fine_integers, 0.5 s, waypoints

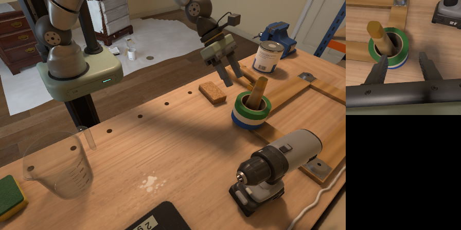R 602 363 177, 69 14 -71, 20 -98 0, 54. Camera 884 -94 519, -55 44 -71, 60 80 3
60193,36331,17694,-28210,-2899,-11628,5415

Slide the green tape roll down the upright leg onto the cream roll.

56311,35493,20894,-28278,-2853,-11583,11000
